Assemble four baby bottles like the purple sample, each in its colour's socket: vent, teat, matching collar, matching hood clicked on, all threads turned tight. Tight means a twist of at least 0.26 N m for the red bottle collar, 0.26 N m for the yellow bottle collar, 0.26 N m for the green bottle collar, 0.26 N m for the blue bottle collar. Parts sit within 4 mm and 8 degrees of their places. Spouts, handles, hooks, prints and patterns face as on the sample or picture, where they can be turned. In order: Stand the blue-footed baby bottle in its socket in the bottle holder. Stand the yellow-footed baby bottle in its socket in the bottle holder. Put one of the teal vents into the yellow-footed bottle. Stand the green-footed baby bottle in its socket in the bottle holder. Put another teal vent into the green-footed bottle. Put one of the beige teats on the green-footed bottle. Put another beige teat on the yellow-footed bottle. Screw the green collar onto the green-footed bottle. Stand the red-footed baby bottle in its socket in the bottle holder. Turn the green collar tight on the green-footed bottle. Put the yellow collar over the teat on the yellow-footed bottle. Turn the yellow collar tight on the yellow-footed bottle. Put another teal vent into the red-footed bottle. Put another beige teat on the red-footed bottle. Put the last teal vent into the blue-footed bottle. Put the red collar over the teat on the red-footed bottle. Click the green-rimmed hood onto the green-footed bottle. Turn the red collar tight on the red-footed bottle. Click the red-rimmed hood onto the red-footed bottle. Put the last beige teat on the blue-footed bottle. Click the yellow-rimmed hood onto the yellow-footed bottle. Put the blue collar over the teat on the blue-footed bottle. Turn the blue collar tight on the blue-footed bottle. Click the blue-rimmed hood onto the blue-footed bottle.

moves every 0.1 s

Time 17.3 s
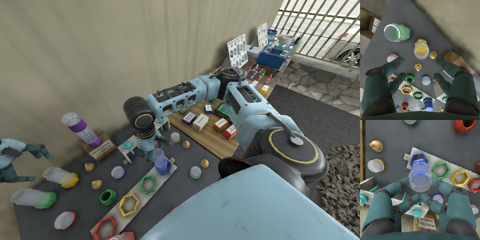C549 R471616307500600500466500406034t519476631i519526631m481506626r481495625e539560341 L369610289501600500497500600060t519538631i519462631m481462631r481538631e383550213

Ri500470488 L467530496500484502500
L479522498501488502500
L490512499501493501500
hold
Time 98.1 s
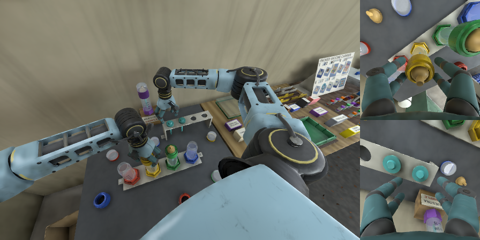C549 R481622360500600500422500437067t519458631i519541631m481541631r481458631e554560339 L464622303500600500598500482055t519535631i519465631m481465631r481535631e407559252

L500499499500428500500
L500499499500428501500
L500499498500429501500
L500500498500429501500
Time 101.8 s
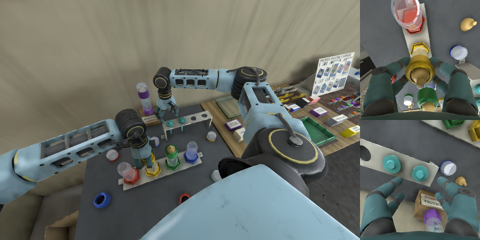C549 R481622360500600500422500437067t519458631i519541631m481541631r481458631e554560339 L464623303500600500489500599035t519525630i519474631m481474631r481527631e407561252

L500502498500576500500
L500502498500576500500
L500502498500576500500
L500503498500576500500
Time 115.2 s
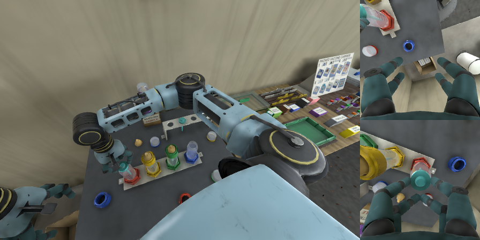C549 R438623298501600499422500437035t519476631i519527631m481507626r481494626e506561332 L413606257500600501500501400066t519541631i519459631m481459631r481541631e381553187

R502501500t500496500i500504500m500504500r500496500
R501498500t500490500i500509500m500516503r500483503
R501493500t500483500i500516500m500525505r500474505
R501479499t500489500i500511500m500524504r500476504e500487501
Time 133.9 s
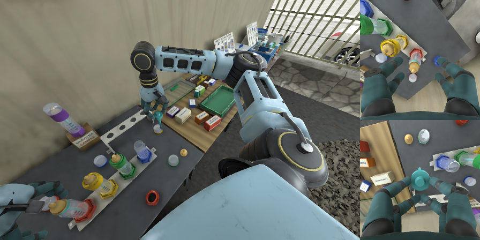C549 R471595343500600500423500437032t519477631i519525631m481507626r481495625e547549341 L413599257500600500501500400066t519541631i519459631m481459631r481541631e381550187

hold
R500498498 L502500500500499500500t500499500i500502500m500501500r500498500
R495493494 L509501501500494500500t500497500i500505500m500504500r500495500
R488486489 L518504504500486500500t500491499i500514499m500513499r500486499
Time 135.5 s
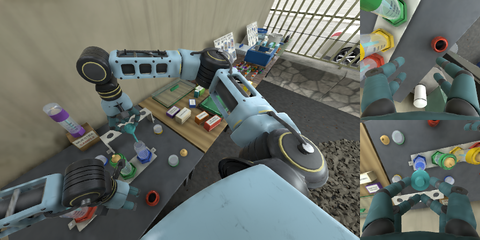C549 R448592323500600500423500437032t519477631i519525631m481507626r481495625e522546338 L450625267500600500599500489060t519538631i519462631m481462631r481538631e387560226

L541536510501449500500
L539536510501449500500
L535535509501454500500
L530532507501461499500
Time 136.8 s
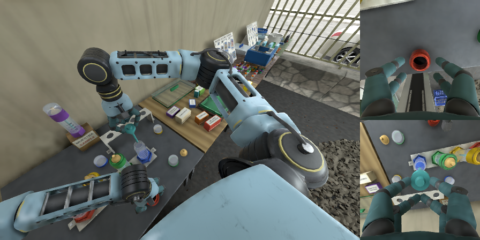C549 R448594323500600500423500437032t519477631i519525631m481507626r481495625e522547338 L468645273500600500576500565056t519536631i519464631m481464631r481536631e400576241

R502545499e502518503 L500530499t500495500m500505500
R502554499e500524502 L500528499t500497500i500505500m500505500r500495500
R501556499e500524502 L500521499t500491499i500514498m500513498r500487498
R501553498e500524500 L500514499t500496500i500505500m500506500r500495500
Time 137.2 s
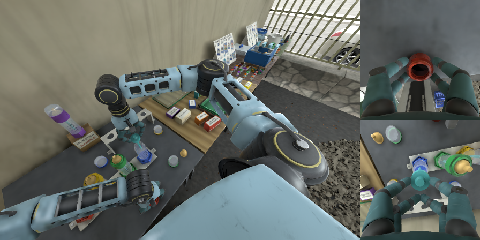C549 R448612323501600499423500437032t519477631i519525631m481507626r481495625e522554339 L468655273500600500576500565040t519529631i519473630m481472631r481528630e402580241

R501542498e500517500 Lt500501500i500497500m500498500r500503500
R501530498 Lt500504501i500494501m500494501
R500519499 Li500494501r500505501
R500512499 Li500498500m500498500r500502500
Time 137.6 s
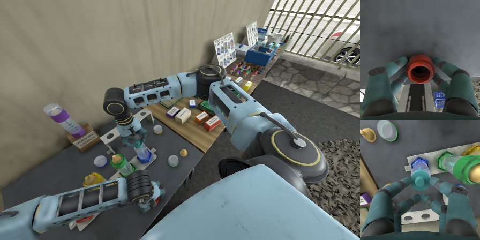C549 R448621323501600499423500437032t519477631i519525631m481507626r481495625e522558339 L468656273500600500576500565049t519532631i519467631m481468631r481532631e402581241

hold
hold
hold
hold
R501501499t500509498i500485495m500496498r500504498 Lt500489500i500511501m500511500r500489501
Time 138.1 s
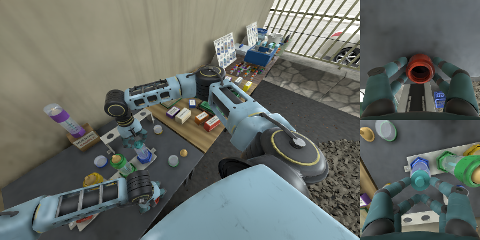C549 R448622323501600499423500437032t519477631i519525631m481507626r481495625e522559339 L468656273500600500576500565048t519532631i519468631m481468631r481533631e402581241

R501502499t500501500i500501500m500500501r500500501 Lt500495499i500506500m500507499r500494500
Rt500498500i500502500m500502500r500498500 Lt500496500i500503500m500504500r500497500
R500500499t500496500i500504500m500504500r500496500 Lt500495499i500506499m500506499r500495499
R500497499t500490500i500509500m500516502r500482503 L500496499t500488497i500516496m500516496r500484496
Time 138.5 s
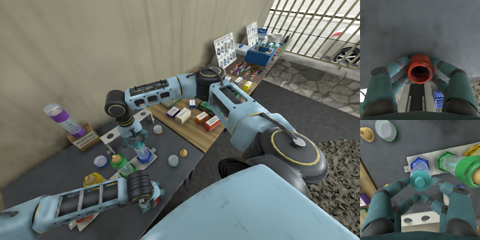C549 R448623323501600499423500437038t519474631i519529631m481509626r481493626e522559339 L468656273500600500576500565039t519527631i519472631m481473631r481528631e401581241

R500492499t500483500i500516500m500525504r500474505 L500492499500499500500t500482494i500526491m500525491r500475491
R501479499t500489500i500511500m500524504r500475504 L499483499500494500500t500481494i500527490m500527490r500474491
R504469498t500496500i500504500m500517502r500482502 L496475498500487500500i500527490m500527490
R520470494i500499500m500509501 L487465497500477500500t499483495r500475491
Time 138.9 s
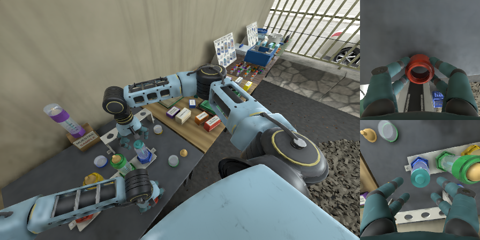C549 R448619323501600499423500437064t519460631i519540631m481531630r481470630e523557339 L468653272500600500574500568035t519525631i519474631m481474631r481525631e401579240

R538480490i500498500 L478458496500469500500
R555496486m500503500r500497500 L469455494500461500500
R564511485500500500500m500502500e556501506 L464455493500455500500
R566523484e559508502 L460457493499452500500
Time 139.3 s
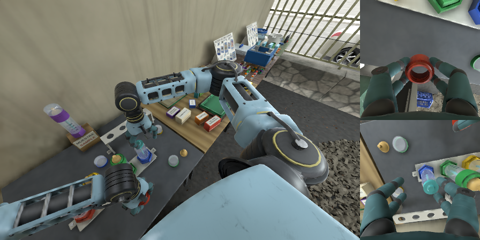C549 R462614320500600500423500437061t519462631i519539631m481538631r481463631e536556341 L459638271500600501541499591035t519525631i519474631m481474631r481525631e393574233

R565533484e557509498 L457459492499451500500
R560542484500500499500e552514495 L455461492499451501500
R553548486 L454462492499450501500
R541551488 L453463492499450501500
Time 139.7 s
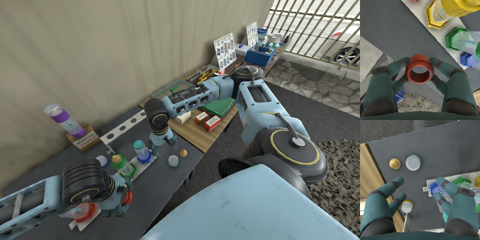C549 R481627316500600500423500437061t519462631i519539631m481538631r481462631e553560340 L445626269500600500489500599035t519525631i519474631m481474631r481525631e386569221

R530550491 L453464491499450500500
R518541494 L452466491500450500500
R509529497501500500500 L451467491500450500500
R504516498 L450468491500450501500
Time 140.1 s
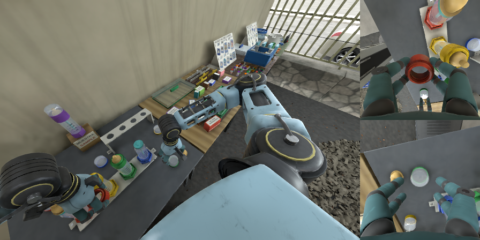C549 R488640314500600499423500437061t519462631i519539631m481538631r481462631e558565338 L432616267501600500444500583035t519525631i519474631m481474631r481525631e381564207

L449469491499451501500
R501503499 L448471491499451501500e497483464
L448474491499452500500
L451482491500457500500
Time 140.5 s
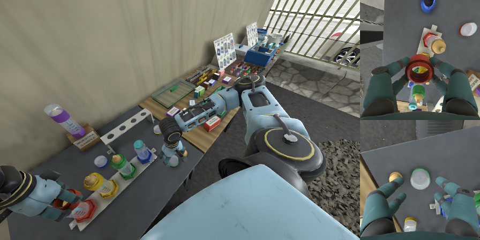C549 R489643314500600500423500437061t519462631i519539631m481538631r481462631e558566338 L414606264500600500407500536035t519525631i519474631m481474631r481525631e380559196

L457491491500464500500
L469500493500474501500
L481506496500483501500
L492507498500491501500
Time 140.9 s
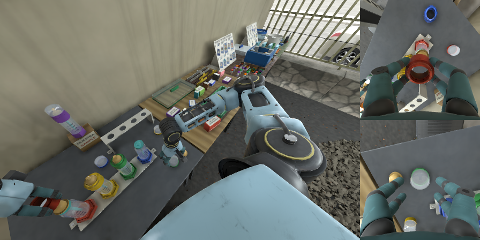C549 R489643314500600500423500437061t519462631i519539631m481538631r481462631e558566339 L402604262501600500400501503035t519525631i519474631m481474631r481525631e381558189

hold
hold
hold
hold
R501511499t500505500i500495500m500495500r500505500 L501513499
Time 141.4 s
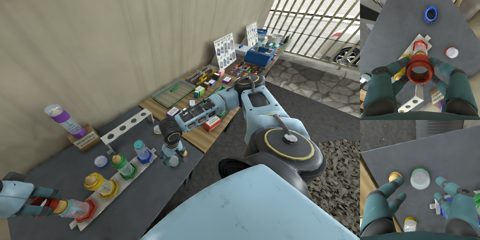C549 R489643314500600500423500437061t519462631i519539631m481538631r481462631e558566338 L401606262500600500400500499035t519525631i519474631m481474631r481525631e381559188

R501522499 L500526500
R501529499t500505500i500495500m500495500r500505500 L500536499
R501527499i500496500m500496500r500504500 L500538499
R501520499t500508498i500487498m500488498r500512498 L501532499
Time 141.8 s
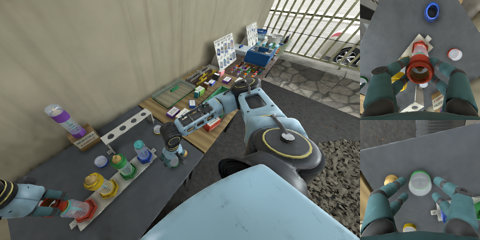C549 R489651314500600500423501437050t519467631i519534631m481533631r481467631e556569338 L401615262500600500400500499035t519525631i519474631m481474631r481525631e381562188

R501513499t500504500i500494500m500495500r500505500 L501525499
R501507499t500499500i500501500m500501500r500498500 L501517499
Rm500505501r500494501 L501511499
hold
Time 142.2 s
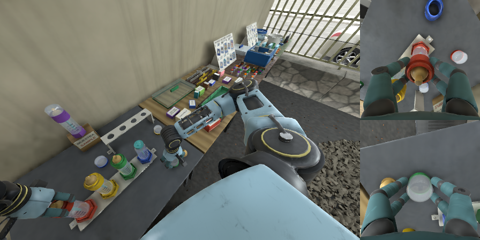C549 R489654314500600500423500437043t519470631i519529631m481529631r481471630e556571338 L401622262500600500400500499035t519525631i519474631m481474631r481525631e382564188

Rr500498500 L501503499
hold
hold
Rt500506500i500494500m500494500r500506500 L501503499499511500500
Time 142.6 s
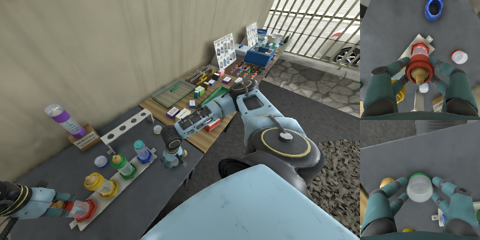C549 R489654314500600500423500437047t519468631i519532631m481532631r481468631e555571338 L401622262500600500400500500035t519525631i519474631m481474631r481525631e381564188

Rt500512500i500488500m500489500r500512500 L501502499499524500500
Rt500508500i500492500m500492500r500508500 L501503499500543500500
Rt500503499i500493499m500493498r500507499 L501503499500558500500
R500497500t500508497i500484495m500484495r500515496 L501503499500569500500e499496500
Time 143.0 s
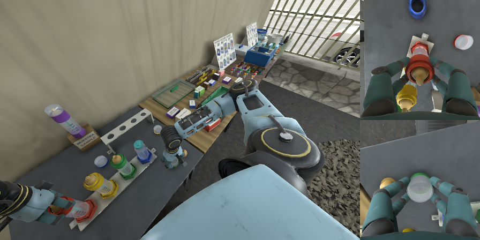C549 R489654314500600500423500437035t519474631i519526631m481526631r481474631e555571338 L401622262500600500410500544035t519525631i519474631m481474631r481525631e381564188

R500492500t500515494i500475490m500475490r500524491 L501503499500574500500
R498482499t500510497i500483495m500483495r500517495 L501503499500576500500
R495471498 L501503499500576500500
R486459496e491484505 L501503499500577500500
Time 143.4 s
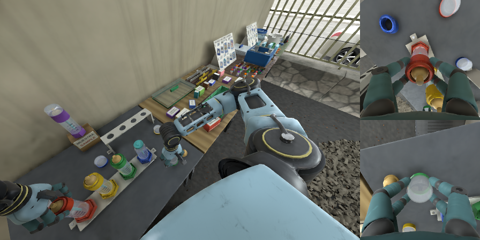C549 R488648313500600500423500437032t519476630i519524631m481524630r481475631e556569338 L401622262500600500470500595035t519525631i519474631m481474631r481525631e381562188

R476451493t500510498i500483495m500483495r500517495 L501503499500577500500
R466447491t500512497i500480493m500480493r500520493 L501503499500577500500
R460447489499499500500t500514496i500478492m500478492r500522492 L500503499500576500500
R457448488i500476491m500477491r500523491 L500503499500576500500
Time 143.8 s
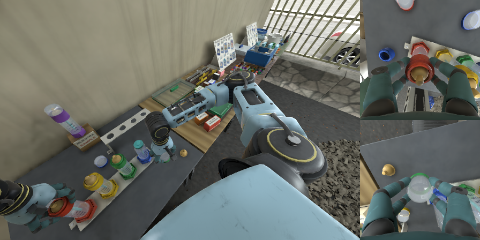C549 R478632311500600500423500436032t519476630i519524630m481524630r481476630e548564341 L401622262500600500550500586035t519525631i519474631m481474631r481525631e381562189

R455450488 L501503499500576500500e499497499
R453451487e450481500 L501503499500577500500
R451453487 L501503499500577499500
R449454487 L500503499500577499500
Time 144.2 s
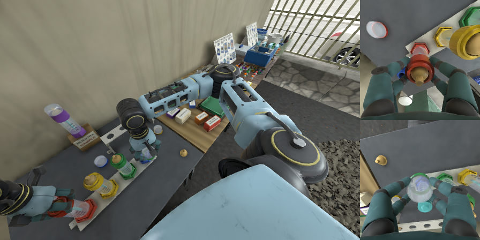C549 R463616307500600500423500436032t519476630i519524630m481524630r481476630e533558341 L401622262500600500598500521035t519525631i519474631m481474631r481525631e381561189

R448457486t499512496i500479493m500480493r500520493 L500503499500576499500
R447459486t499514496i500477492m500477492r500523492 L501503499500576500500
R446463486 L501503499500576500500
R448472486 L501503499500577500500
